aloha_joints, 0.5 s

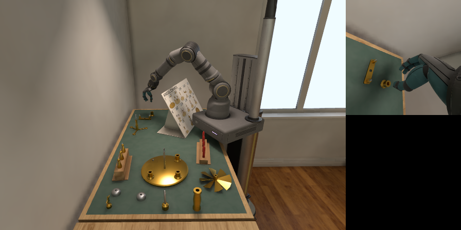R joints 26 35 -38 102 14 15 0, 304 -450 941, -16 -6 -98, 38 -92 -1, 32, tips 13 17 105, 20 62 106, 5 61 105. Torso joints 574. Base. Camera 831 808 1414, -46 -79 -40, -86 50 -1
[0.460, 0.603, -0.658, 1.785, 0.239, 0.261, -0.007, 0.40, 0.013, 0.017, 0.105, 0.020, 0.062, 0.106, 0.005, 0.061, 0.105, 0.574, 0.000, 0.000, 0.000]

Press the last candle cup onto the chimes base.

[0.584, 0.846, -0.592, 1.683, 0.328, 0.156, 0.058, 0.40, 0.012, 0.017, 0.105, 0.020, 0.062, 0.106, 0.005, 0.061, 0.105, 0.574, 0.000, 0.000, 0.000]
